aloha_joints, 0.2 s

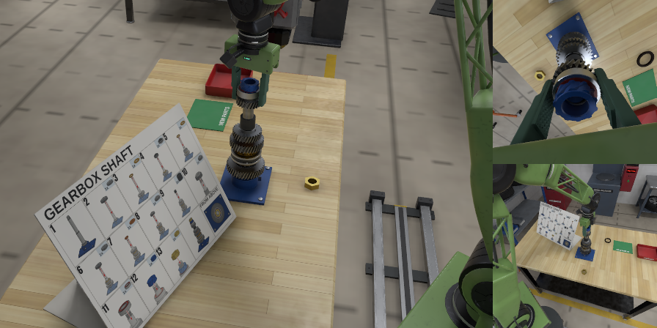R joints -5 15 112 0 52 78, 679 51 1124, 1 1 -100, 96 27 1, 54. Torso joints 576. Base. Camera -21 924 1772, 50 -63 -60, -76 -65 4
[-0.080, 0.265, 1.963, 0.008, 0.901, 1.369, 0.52, 0.576, 0.000, 0.000, 0.000]

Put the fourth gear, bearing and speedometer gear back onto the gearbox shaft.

[-0.080, 0.277, 1.985, 0.001, 0.875, 1.372, 0.42, 0.576, 0.000, 0.000, 0.000]
